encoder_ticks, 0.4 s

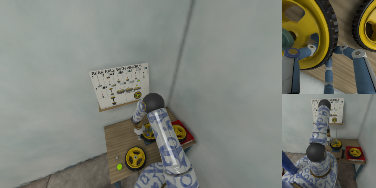R joints -19 53 7 104 -36 26 -54, 485 149 736, 7 -15 -99, -33 93 -17, 31, tips 0 -32 147, 16 10 144, -17 9 145. Torso joints 536. Base. Camera 26 152 1572, 78 0 -63, 0 -100 0
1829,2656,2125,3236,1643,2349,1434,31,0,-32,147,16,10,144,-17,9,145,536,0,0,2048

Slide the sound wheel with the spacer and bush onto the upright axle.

1803,2714,2096,3212,1626,2311,1461,16,0,-11,138,13,-3,140,-13,-4,139,536,0,0,2048
